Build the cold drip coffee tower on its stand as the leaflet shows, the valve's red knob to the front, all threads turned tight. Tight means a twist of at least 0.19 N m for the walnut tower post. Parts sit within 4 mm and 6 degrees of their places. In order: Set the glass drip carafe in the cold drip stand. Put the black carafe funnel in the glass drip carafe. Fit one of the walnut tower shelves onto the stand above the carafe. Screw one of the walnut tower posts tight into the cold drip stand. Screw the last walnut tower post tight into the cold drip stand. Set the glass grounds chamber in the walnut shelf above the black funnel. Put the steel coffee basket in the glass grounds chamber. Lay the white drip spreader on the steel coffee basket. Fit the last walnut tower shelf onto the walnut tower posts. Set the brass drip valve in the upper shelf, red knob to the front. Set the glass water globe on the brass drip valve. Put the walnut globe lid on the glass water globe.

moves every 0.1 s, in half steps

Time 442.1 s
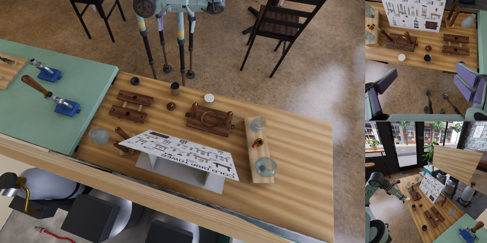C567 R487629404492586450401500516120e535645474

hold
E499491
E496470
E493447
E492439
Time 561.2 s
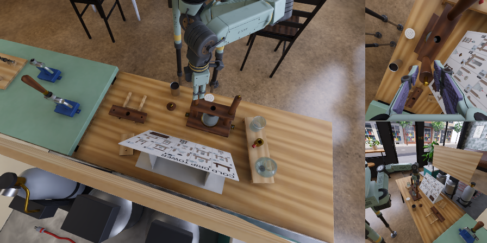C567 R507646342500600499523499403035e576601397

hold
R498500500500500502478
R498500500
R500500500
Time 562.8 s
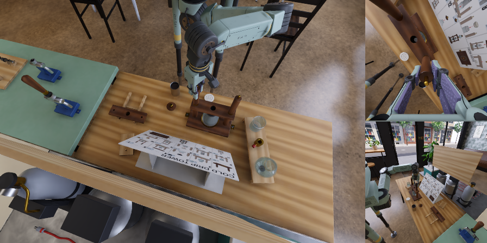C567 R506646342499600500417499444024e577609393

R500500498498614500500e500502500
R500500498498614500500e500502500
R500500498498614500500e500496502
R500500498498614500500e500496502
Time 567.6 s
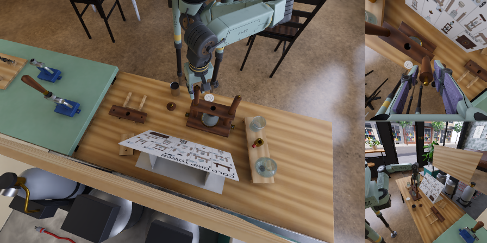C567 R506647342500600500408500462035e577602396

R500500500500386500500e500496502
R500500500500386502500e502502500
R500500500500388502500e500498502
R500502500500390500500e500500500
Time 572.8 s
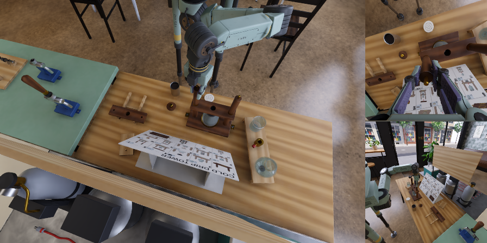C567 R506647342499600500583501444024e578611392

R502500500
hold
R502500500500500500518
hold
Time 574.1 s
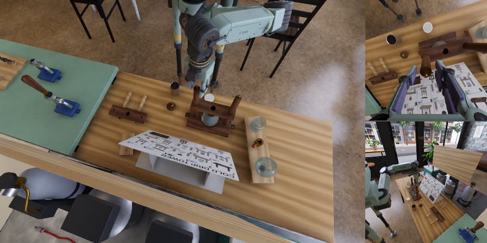C567 R506640342499600500582501443042e576607392

R500442500
R500440500500500500540
R500444502500500500539
R500452500e484470503
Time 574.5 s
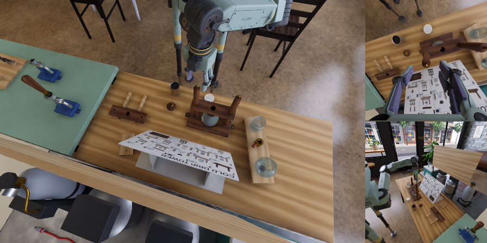C567 R506628342499600499582501443064e573602392

R500472500
hold
hold
hold
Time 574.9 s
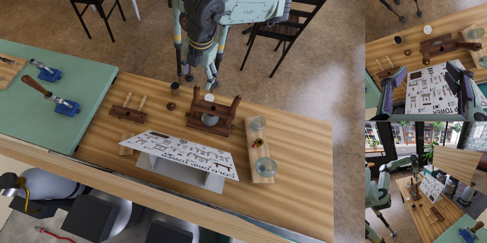C567 R506624342499600500582501443087e572599393

hold
Re498514486
Re498524478
hold
hold
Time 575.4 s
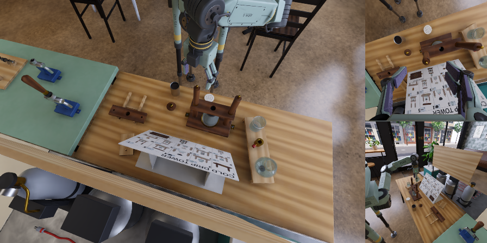C567 R506624342499600500582501443087e572603390

hold
hold
B500502500
B499505500
B499508500
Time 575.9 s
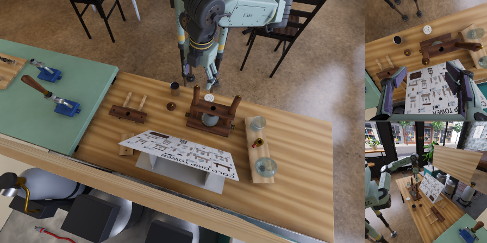C567 R507624342499600500582500443087e573602390

B498512500
B498516500
B497520500
B497524500
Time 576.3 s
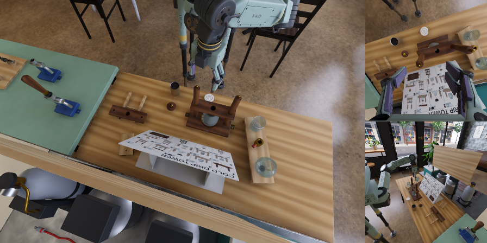C567 R513624340499600500582500443087e579602389

R500500500 B496527500
B496530500
B495533500
B495536500
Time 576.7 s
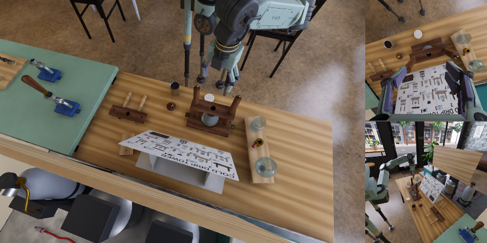C567 R525624338499600500582500443087e591602386

B494538500
B494540500
B494543500
B494545500
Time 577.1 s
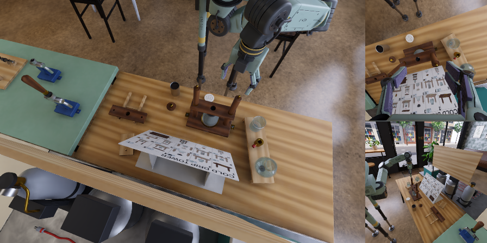C567 R542624335499600499582500443087e608602383

B494545500
B493546500
B493547500
B493548500
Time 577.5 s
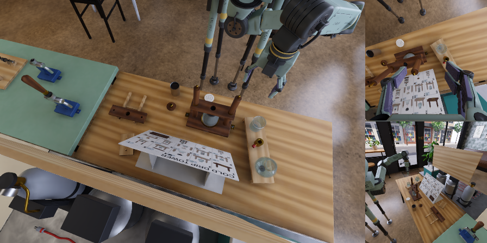C567 R560624332499600500582500443087e626602380

B494547500
B494546500
B494545500
B493544500
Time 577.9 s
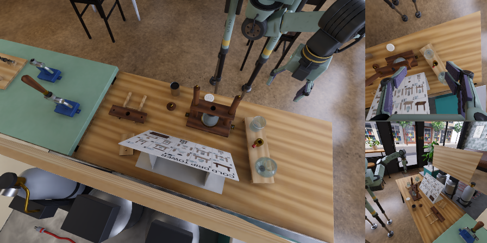C567 R580624328499600500582501443087e646602376

B493543500
B494542500
B495541500
B495538500
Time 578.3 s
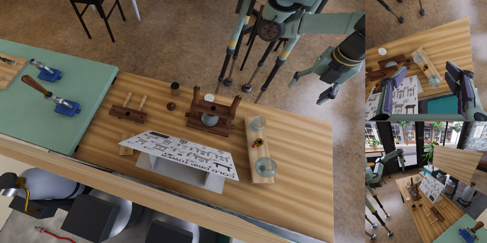C567 R597624325499600500582501443087e663602373

B495535500
B495532500
B496529500
B496526500
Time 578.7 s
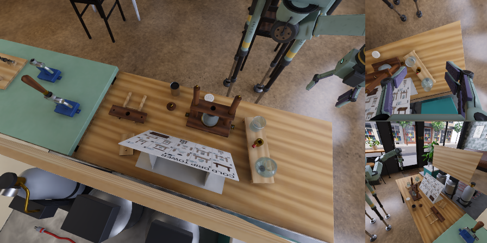C567 R611624322499600500582501443087e676603370

B497523500
B497519500
B498515500
B498511500
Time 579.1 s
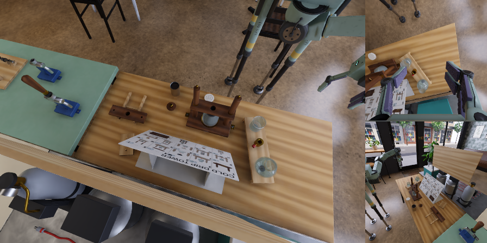C567 R619624320499600500582501443087e685603369

B499508500
hold
hold
hold
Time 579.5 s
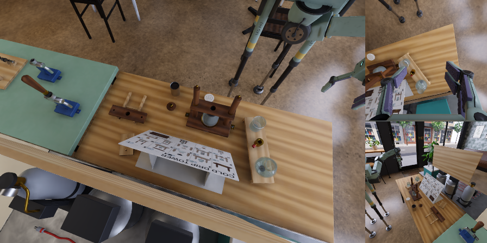C567 R621624320499600500582501443087e687603368

hold
hold
hold
hold
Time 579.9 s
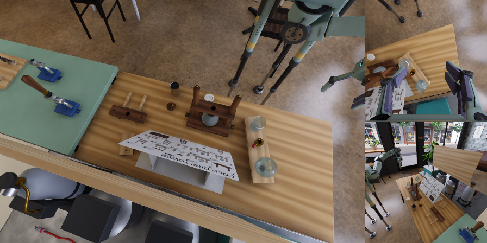C567 R621624320499600500582501443087e687602368

R490514504499484504500
R481528507498466511500
R473538511497450517500
R469544511497438521500
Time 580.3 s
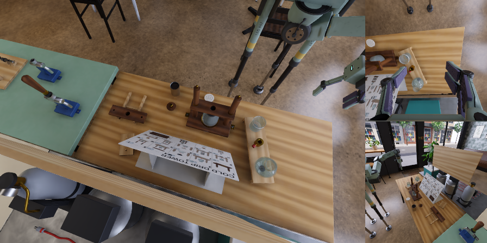C567 R616630322491600496594507467087e689604371

R468546512500432522500e526508534
R469544511502434524500e524506536
R471540511504434524500
R471540511506434525500
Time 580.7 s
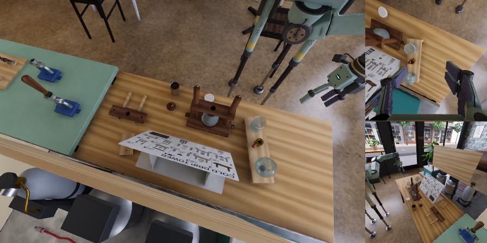C567 R610639324479597491596522514087e694605378

R471540509509434527500
R471540509511436529500
R473540507513436530500
R473538507515438530500e520508535
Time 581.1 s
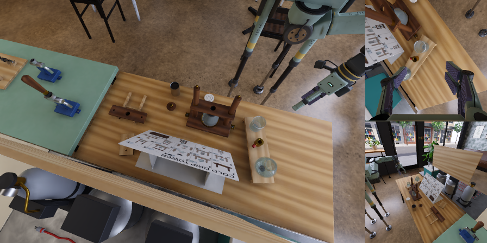C567 R604647326465592486574537557087e698608384

R475540506518438531500e516504536
R473540507520440531500e516506532
R475540506522442531500
R472540505524442532500
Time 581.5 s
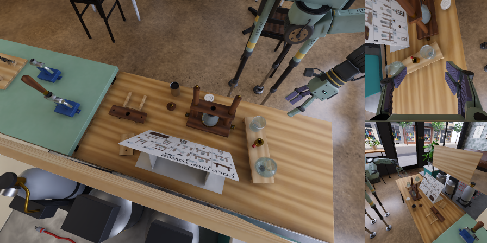C567 R599656327452586481534538586087e701609390

R472542505526442534500
R472542503526444534500
R472546503528444536500
R472546501530448535500
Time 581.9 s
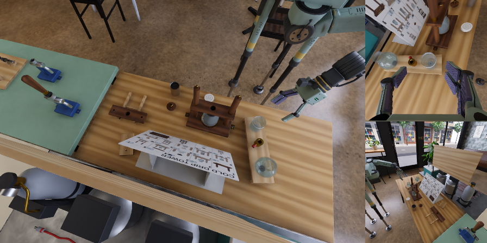C567 R592665328441577476489522597087e703610394

R471548499532452535500
R473548495529458529500e498502488
R479540494519472519500e501516482
R485530494508488509500
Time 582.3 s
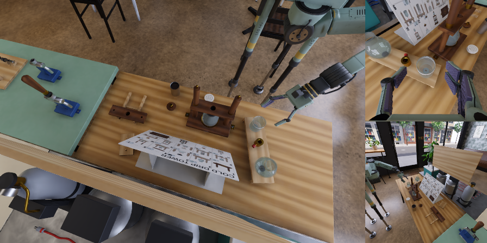C567 R587673327434570473463501593087e703612392

R491516495503496504500
R496510499
hold
hold
hold
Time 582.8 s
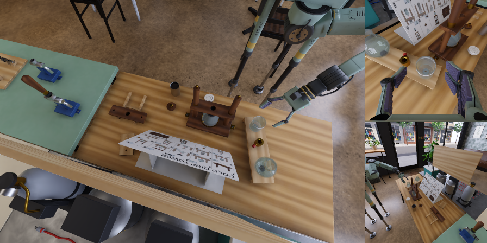C567 R586675327433569473462500593087e702612390

R487522494
R476544488498500498500e484506454
R469556485e486528444
R474550488
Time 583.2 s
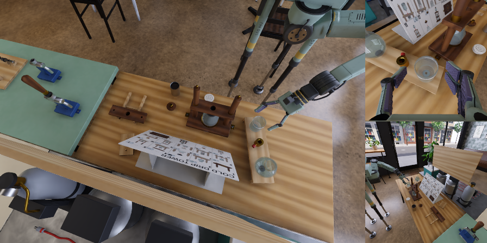C567 R582682325434570473462501593087e700615382

R476544492
R481538493
R489522494
hold
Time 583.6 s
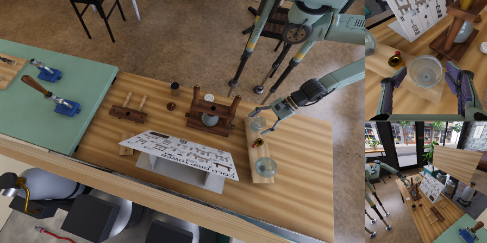C567 R578690323434569473462500593087e697618375

hold
R500500502500500500462
hold
R500500500
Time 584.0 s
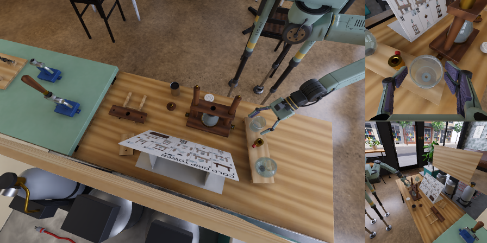C567 R578690323434569472462501593084e697618375

hold
hold
hold
hold
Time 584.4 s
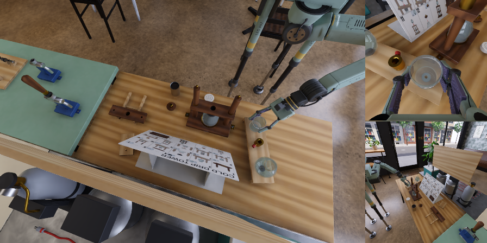C567 R578690323434569472462501593058e697618375

hold
hold
hold
R500478500
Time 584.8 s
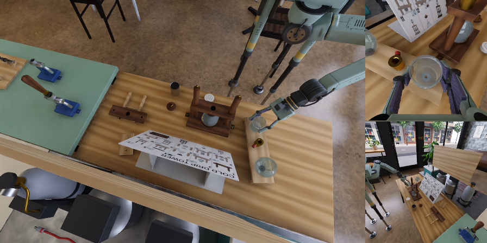C567 R578690323434569472462500593058e697618375

R500456500
R497442496500498500500
R490436488500494500500
R470430469500488500500e484486478
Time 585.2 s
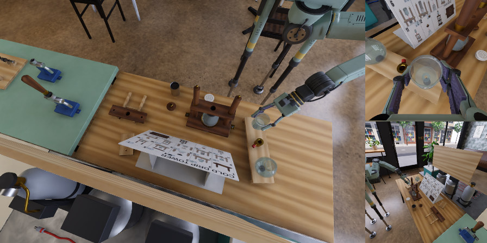C567 R577677321435570470459501591058e697612377

R451424452500482500500e468488453
R439422450500478500500e455492437
R429416455498474500500e445492430
R428416462498472502500e439494429
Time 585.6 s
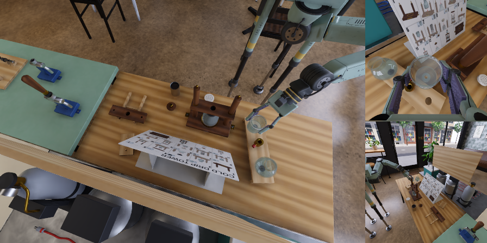C567 R566663313440570462447500585058e688610365

R427414464498472502500e431494427
R424418470498472500500e418494425
R419424479498472500500e405488429
R410432497498472500500e390492428
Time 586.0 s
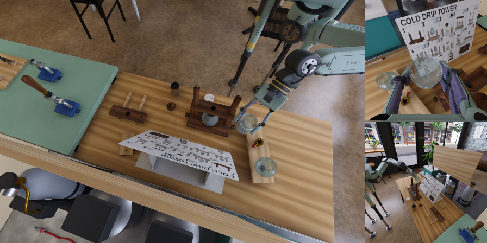C567 R548645306450570450430500571058e671608350

R408448522498472500500e381498431
R407468550498472500500e370502437
R413490572498472500500e364498450
R423510584498472500500e363506459
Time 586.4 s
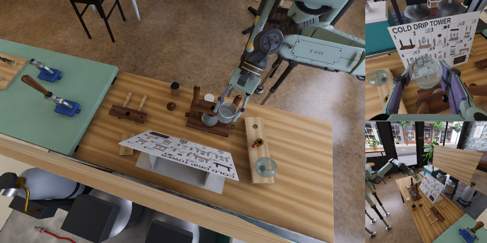C567 R530639317461570440417501555058e645608337

R438524590498474500500e372502473
R467544589500476500500e399494489
R497556580500480500500
R511552551500486500500
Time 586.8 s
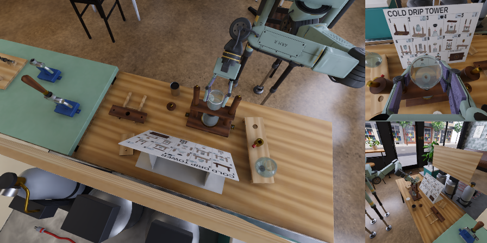C567 R524649334470569434409501542058e624607334

R509546529500490500500
R504528510
R503512504
R502502500
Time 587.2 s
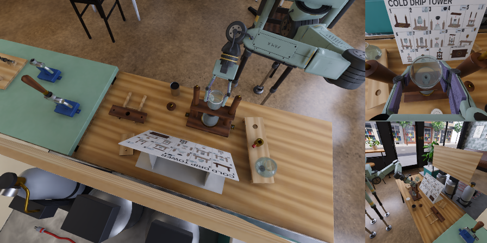C567 R525653336473569433408501539058e621608333

hold
hold
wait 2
R500514500502500500500
R500528500
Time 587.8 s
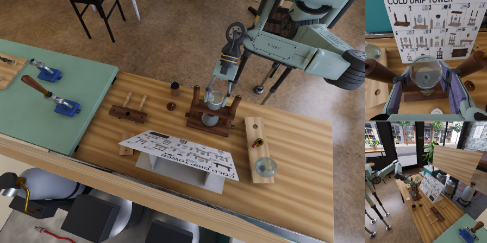C567 R525656336473570434408501539058e621609333

R500528500502500502500
R500520502
R500520502
R500524500
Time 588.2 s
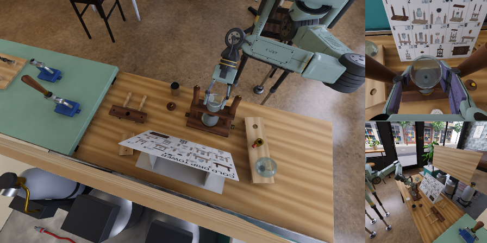C567 R525661336472570434408500539058e621612332

R500526500
R500520500
R500512500
R500504500
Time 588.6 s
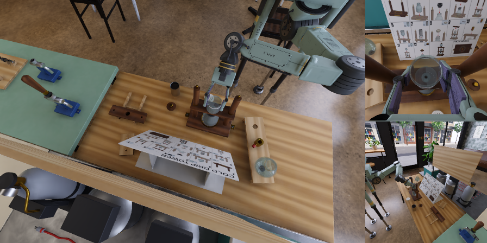C567 R525664336472570434408500539058e620613332

hold
hold
hold
R500502500500500500517
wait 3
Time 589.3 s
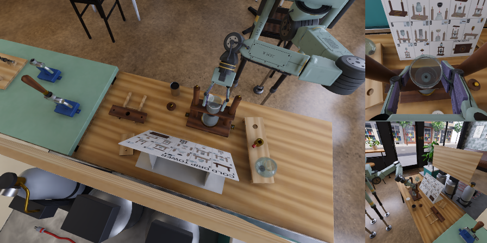C567 R525664336472570434408500539066e620613332

hold
hold
R501492506
R507476515
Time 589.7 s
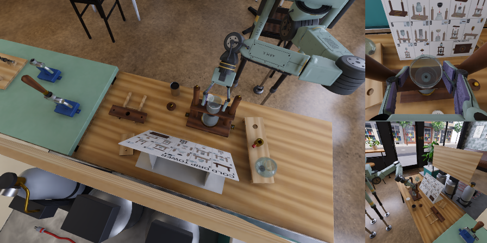C567 R525664336472570434408500539075e620613332

R510462523
R513456526
R509454531502504498500
R504452536504508497500
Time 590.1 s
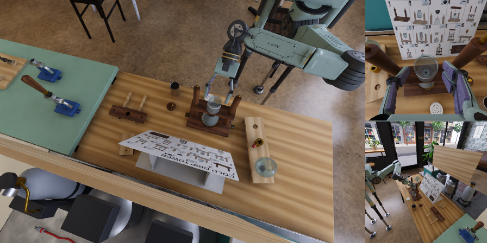C567 R527656341472570434408500539075e621609333

R490458550505516495503
R469472568507526493503
R450490576509534490500
R441506571509534490500
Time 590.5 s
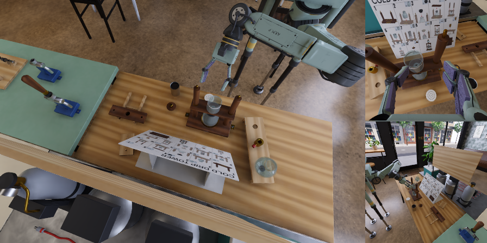C567 R522649354465574443416502555078e615606334

R438520565507534493500
R439526559507536495500
R438532553505538495500
R437534549506538497500
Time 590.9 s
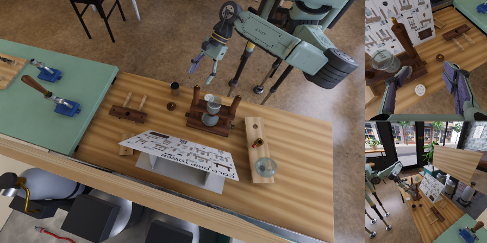C567 R510654367456579456433503574078e605609335

R439540549506538497500
R441544547506538499500
R440548543504536499500
R438556539502538502500
